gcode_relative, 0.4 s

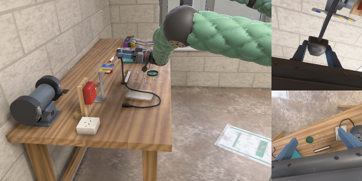R 659 -421 393, 0 0 -100, 0 100 0, 110. L 968 -182 272, 98 18 12, -18 98 1, 48. Camera 540 866 647, 28 -84 -47, -95 -30 -4

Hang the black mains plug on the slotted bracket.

T1 G91 G1 X-0.5 Y0.2 Z0.3
T2 G91 G1 X7.3 Y-0.3 Z-28.5 A0.6 B-2.4 C0.0 S38.5
